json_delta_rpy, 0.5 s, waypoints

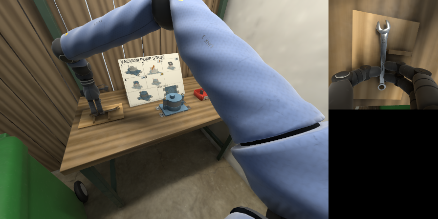R 734 237 24, -9 -1 -100, -98 -20 9, 5, tips 0 -16 160, 15 11 161, -15 11 161. Base. Head -13 39. Camera 140 -20 474, 76 -17 -63, -22 -98 0

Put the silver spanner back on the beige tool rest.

{"arm": {"position": {"x": 0.1, "y": -0.5, "z": -12.3}, "rotation": {"roll": 0.0, "pitch": -0.1, "yaw": 0.0}, "grip": 0.00, "thumb": {"thumb_x": 0.0, "thumb_y": 10.6, "thumb_z": -7.2}, "index": {"index_x": 0.0, "index_y": -9.5, "index_z": -5.5}, "middle": {"middle_x": 0.0, "middle_y": -7.5, "middle_z": -4.0}}, "base": {"forward": 0.1, "left": 0.1, "turn_left": 0.0}}
